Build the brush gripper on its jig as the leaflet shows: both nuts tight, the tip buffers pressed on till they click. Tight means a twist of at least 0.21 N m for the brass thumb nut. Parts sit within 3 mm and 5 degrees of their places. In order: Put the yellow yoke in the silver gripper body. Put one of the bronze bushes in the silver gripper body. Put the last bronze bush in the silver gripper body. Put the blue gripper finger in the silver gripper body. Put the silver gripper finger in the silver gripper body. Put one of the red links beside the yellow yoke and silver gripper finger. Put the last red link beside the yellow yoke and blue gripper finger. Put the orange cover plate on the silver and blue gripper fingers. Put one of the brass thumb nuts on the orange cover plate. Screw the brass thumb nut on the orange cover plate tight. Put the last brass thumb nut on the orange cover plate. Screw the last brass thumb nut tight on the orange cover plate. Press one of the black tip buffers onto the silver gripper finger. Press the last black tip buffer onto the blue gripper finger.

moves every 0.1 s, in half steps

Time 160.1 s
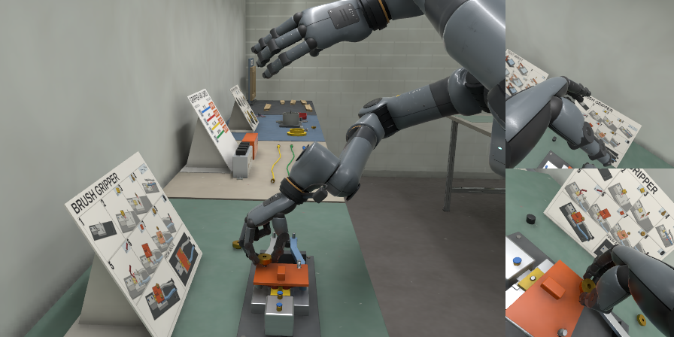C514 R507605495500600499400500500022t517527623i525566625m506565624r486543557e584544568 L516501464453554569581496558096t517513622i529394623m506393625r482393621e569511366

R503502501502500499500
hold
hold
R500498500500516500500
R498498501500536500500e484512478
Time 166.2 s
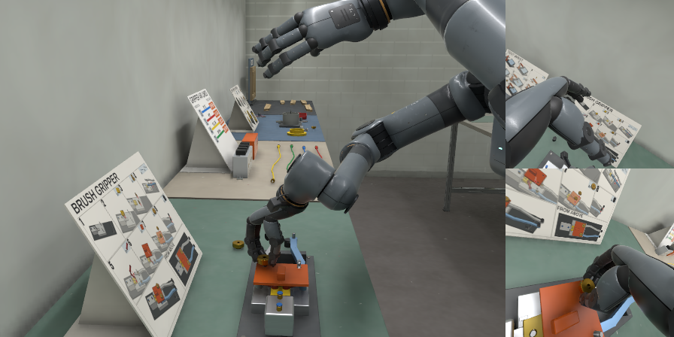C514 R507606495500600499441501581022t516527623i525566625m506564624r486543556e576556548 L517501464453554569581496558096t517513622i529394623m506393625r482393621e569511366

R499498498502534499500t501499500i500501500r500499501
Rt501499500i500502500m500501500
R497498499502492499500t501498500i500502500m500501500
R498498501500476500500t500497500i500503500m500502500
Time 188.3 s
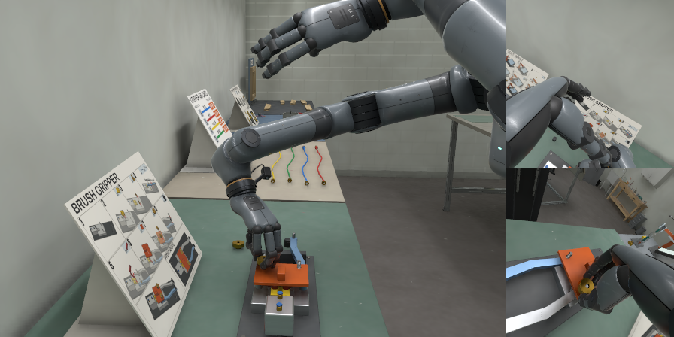C514 R506606494499600500549500413025t517525624i525567625m506566624r487540567e568538549 L516501464453554569581496558096t517513622i529394623m506393625r482393621e569511366

R503498501500512500500m500495500
R501500502500530500500m500495500
R501502502502562499500t501508499i500497500m500498499r500500499e530492555
R501502502502592499500t502515497i500494499m500496498r500500497
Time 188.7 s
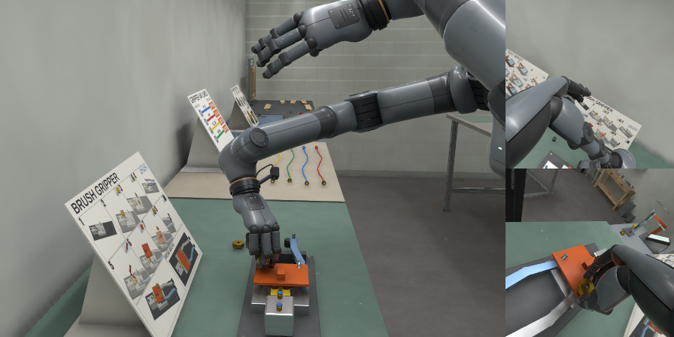C514 R506606494500600501527501404024t516524624i525567625m506562625r487540567e571538556 L516501464453554569581496558096t517513622i529394623m506393625r482393621e569511366

R501502504500600500500t502520495i499491498m500493496
R503502503501592502500i499491497r500500497
R504500501501586502500t503518495i499489497m500491496r500500497
R504500499498582501500r500500497
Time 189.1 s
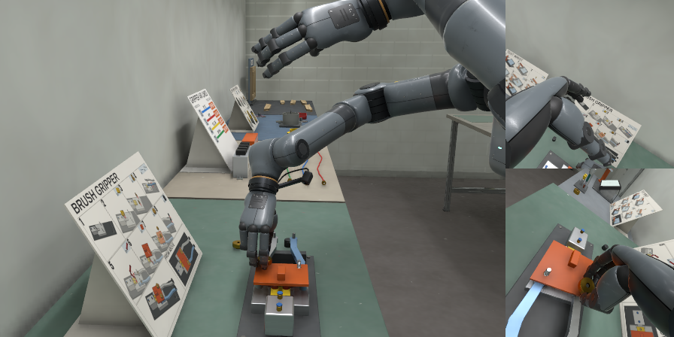C514 R506606495500600502460502408020t515528623i525567625m506562624r487540563e581534569 L516501464453554569581496558096t517513622i529394623m506393625r482393621e569511366

R504500499498578501500t504517495i499488497r500500497
R503500497501580502500r500500497
R503500497501586502500
R503500495499594503500t504518495m500492497r500501498
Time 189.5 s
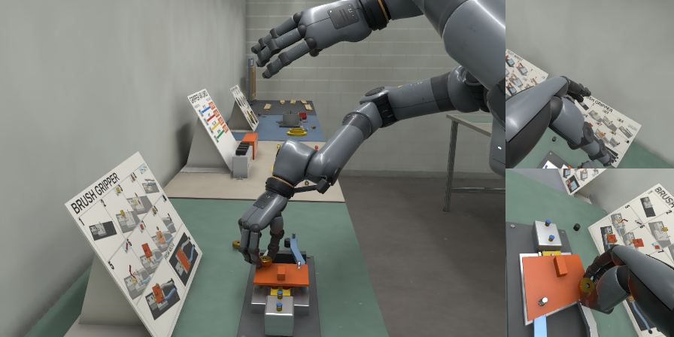C514 R506606495501600501415502447020t515527623i525566625m506561624r487540559e586539572 L516501465453555569581496558096t517513622i529394623m506393625r482393621e569511366

R503498495499602503500
R503498495501608502500
R501498496501612502500t505518495r500501499
R500498494503614501500
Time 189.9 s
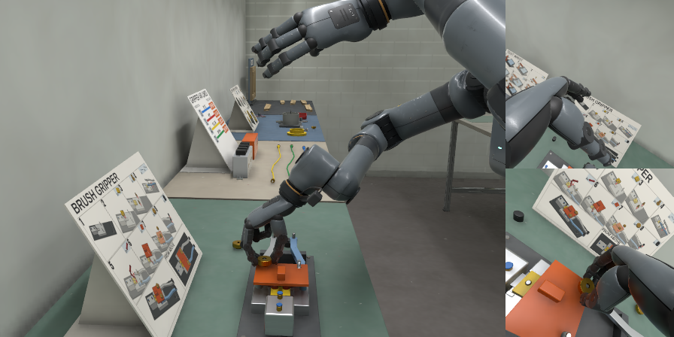C514 R506606496501600499402501521020t515527623i525565625m506561624r487541558e585553563 L516501465453555569581496558096t517513622i529394623m506393625r482393621e569511366

R498498494503614501500e461548403
R498498494503610501500t504515496i499492497m500494497r500501499
R498496494503586501500t502506499i500497499m500498499r500501500
R498496494503554501500t501500500i500501500m500501500r500499500
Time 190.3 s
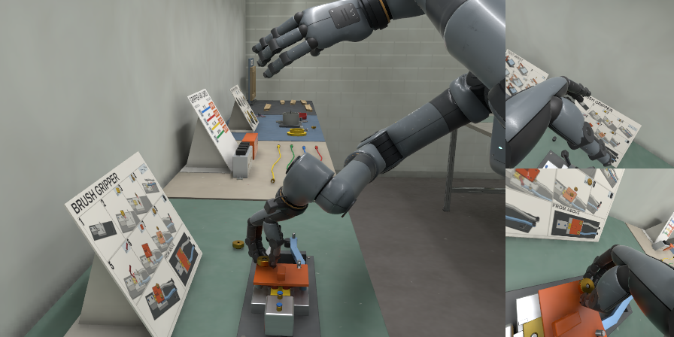C514 R507607495500600499444501583021t515526623i525566624m506561624r486543557e579562544 L517501464453554569581496558096t517513622i529394623m506393625r482393621e569511366

R496498495502526499500t500499500i500501500m500501500r500499501
R497498497500504500500t501498500i500502500m500501500
R499498496500486500500t501498500i500502500m500501499
R499498498500470500500t501496500i500504500m500502499e503488528
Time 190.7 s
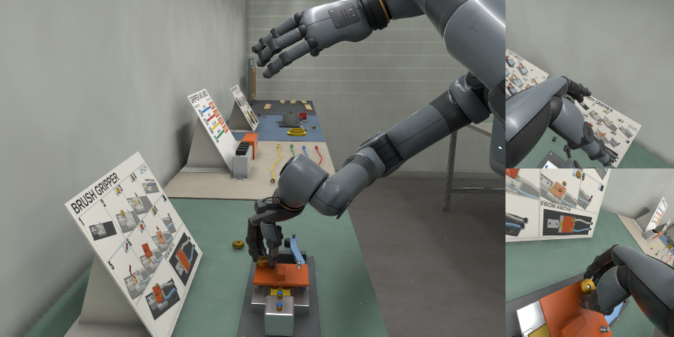C514 R507607495500600500450500586026t515524624i525568625m506565625r487542558e578563542 L517501464453554569581496558096t517513622i529394623m506393625r482393621e569511366

R497500499500440500500t500497500i500503500m500502499
R497500499498408501500t500499500
R501500502498392501500t500501500e533456597
R503500501497388499500
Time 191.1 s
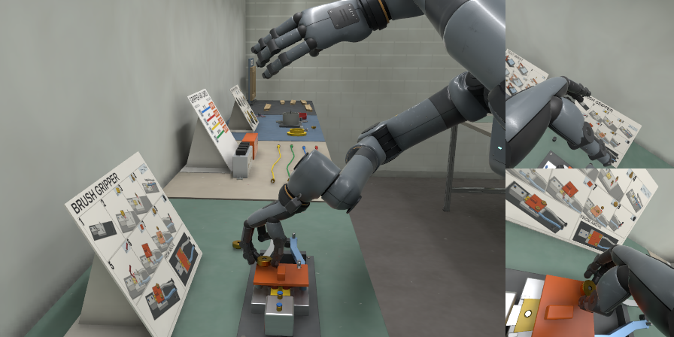C514 R506606494500600500410500543031t515522624i526571625m506567624r487542558e582556557 L516501464453554569581496558096t517513622i529394623m506393625r482393621e569511366

R503500501497388499500m500503500r500499502
R500500500497388499500t501501500i500499500r500499505e525440564
R500500500498394501500r500499505
R500500500497400499500r500499506e493424530
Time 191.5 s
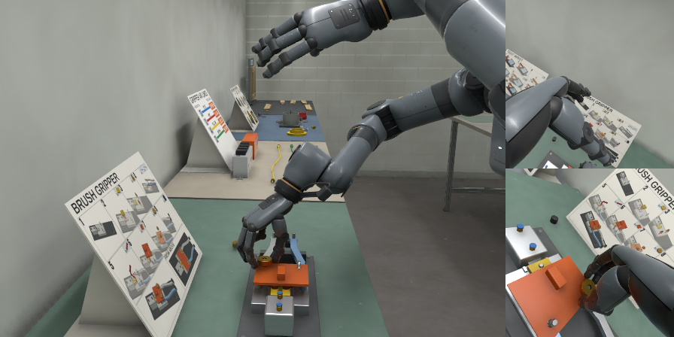C514 R506606494500600501407501463031t516523624i526570625m506570624r487541562e587544570 L516501464453554569581496558096t517513622i529394623m506393625r482393621e569511366

R499500503497410499500
R497500505497420499500r500500503
R499500503497426499500
R498500501497426499500
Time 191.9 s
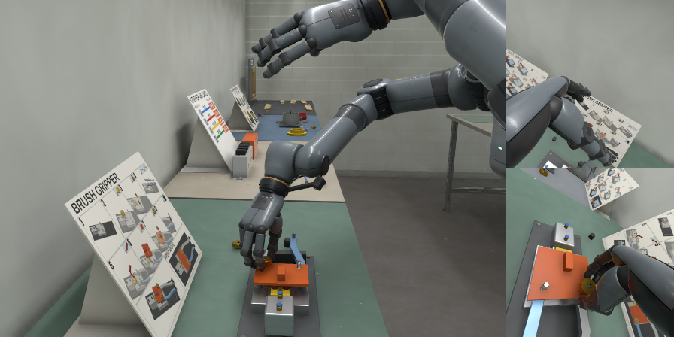C514 R506606495500600501445501416031t516523624i526570625m506570624r487540566e582532571 L516501464453554569581496558096t517513622i529394623m506393625r482393621e569511366

R499498498499424498500
R501498497499420498500
R499498498497410497500
R499496498497398497500
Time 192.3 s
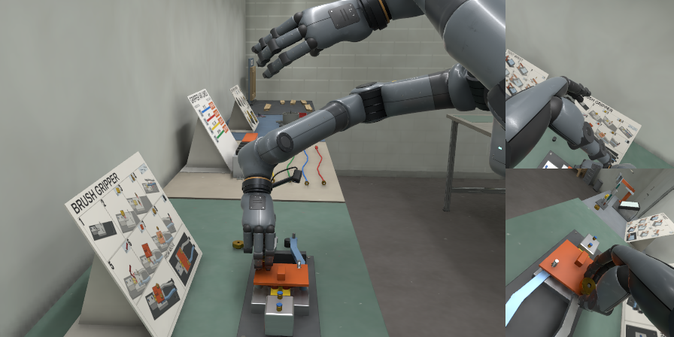C514 R506606495499600501502501400031t516523624i526570625m506570624r487540566e575535562 L516501465453554569581496558096t517513622i529394623m506393625r482393621e569511366

R501496496499410498500t500505500i500495500m500496501
R501498496499436498500
R501498497501466497500t500505500i500495500m500495500
Rt501500500i500500499m500494500
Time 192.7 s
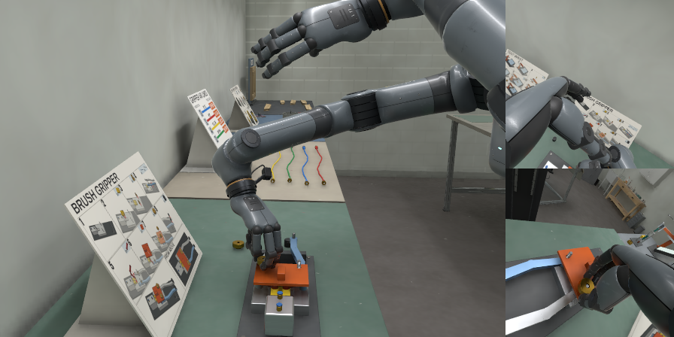C514 R506606494500600500549500413025t516525624i525567625m506566625r487540566e567537549 L516501464453554569581496558096t517513622i529394623m506393625r482393621e569511366

R503498501500508500500m500494500
R501500502500524500500m500495500
R501502502502552499500t501508499i500496500m500499499
R501502502502586499500t501515496i499493499m500496497r500500498e542488573
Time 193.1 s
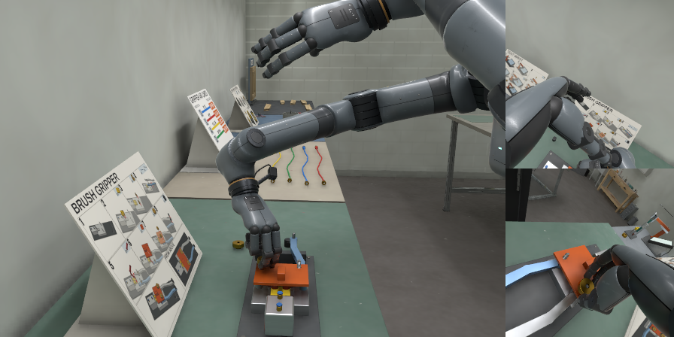C514 R506606494500600501532501405024t517524624i525567624m506562625r487540566e570537554 L516501464453554569581496558096t517513622i529394623m506393625r482393621e569511366

R503502503501598502500t502521494i499490498m500493496r500500497
R503502503501592502500
R503502501500584500500r500500497
R502502499500580500500i499489497m500492496r500500497
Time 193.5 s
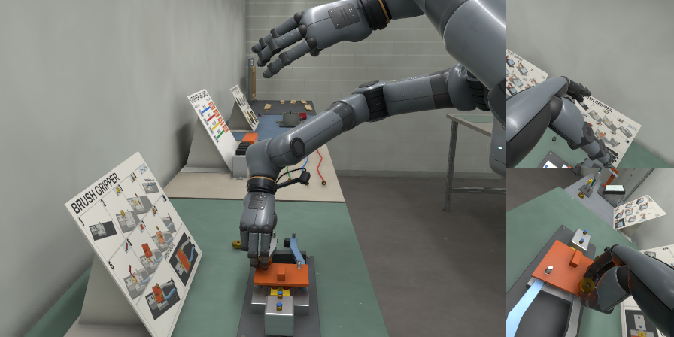C514 R506606495500600501465501406020t515528623i525567625m506562624r487540563e579533568 L516501465453554569581496558096t517513622i529394623m506393625r482393621e569511366

R504500499501576502500
R503500497499574503500t505517495m500493497r500500497
R505500496499578503500
R503498495501586502500
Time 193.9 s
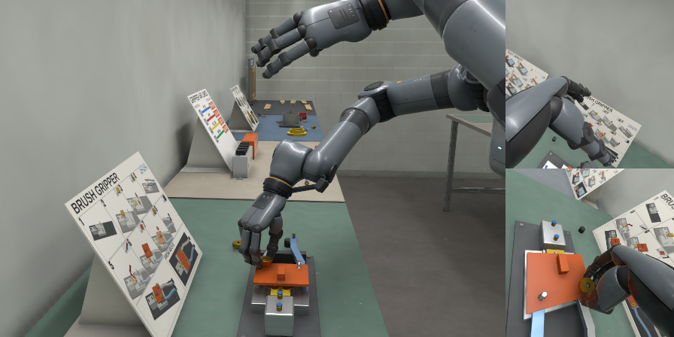C514 R506606495501600501421501439020t515528623i525567625m506562624r487540559e585536572 L516501465453555569581496558096t517513622i529394623m506393625r482393621e569511366

R503498495501596502500r500501498
R503498495499606503500
R500498494501610502500
R500498494503612501500m500494498r500501499
